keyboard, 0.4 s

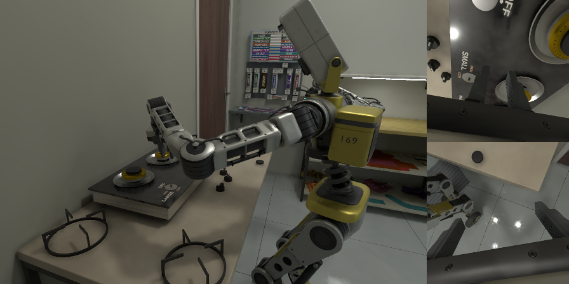R 475 282 1282, -45 88 -11, -23 0 97, 110. L -172 341 851, 6 95 31, -97 -2 24, 27. Base. Camera 517, 1 32 95, 100 -2 0

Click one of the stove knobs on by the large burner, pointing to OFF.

L> d93 f12 w19 k6 e9 j2
